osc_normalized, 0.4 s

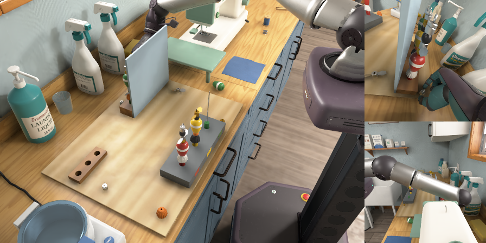R 667 -155 906, -19 13 -97, 57 82 0, 10, tips 15 29 125, 15 65 126, 6 44 74, -10 40 66, -21 39 59. Base. Camera 338 780 1608, 15 -70 -70, -98 -22 0

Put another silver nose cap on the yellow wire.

[0.000, 0.000, 0.000, 0.000, 0.000, 0.000, 1.00, 0.001, 0.037, 0.000, 0.008, -0.065, 0.002, 0.000, 0.000, 0.000, 0.000, 0.000, 0.000, 0.000, 0.000, 0.000, 0.000, 0.000, 0.000]
